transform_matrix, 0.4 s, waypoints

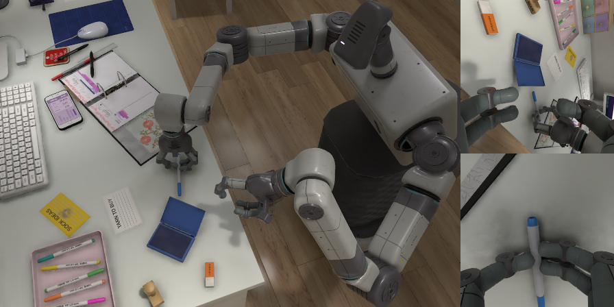R 783 -47 1, 4 11 -99, -96 27 -1, 3, tips 0 -11 129, 12 9 130, -12 9 131. L 713 192 170, 67 -30 -68, 56 -39 73, 40, tips 0 29 129, 12 -28 131, -12 -28 131. Camera 854 587 988, -19 -53 -83, -94 34 1
right matrix: -0.267 -0.963 0.038 0.783 -0.956 0.270 0.114 -0.047 -0.120 -0.006 -0.993 0.001; gripper: 0.003; thumb: 0.000 -0.011 0.129; index: 0.012 0.009 0.130; middle: -0.012 0.009 0.131
left matrix: 0.482 0.564 0.670 0.713 0.872 -0.386 -0.303 0.192 0.088 0.730 -0.678 0.170; gripper: 0.040; thumb: 0.000 0.029 0.129; index: 0.012 -0.028 0.131; middle: -0.012 -0.028 0.131

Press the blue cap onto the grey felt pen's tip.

right matrix: -0.267 -0.963 0.039 0.783 -0.956 0.269 0.116 -0.047 -0.122 -0.006 -0.992 0.000; gripper: 0.008; thumb: 0.000 -0.014 0.129; index: 0.012 0.011 0.130; middle: -0.012 0.011 0.131
left matrix: 0.482 0.564 0.670 0.713 0.872 -0.386 -0.303 0.192 0.088 0.730 -0.677 0.170; gripper: 0.041
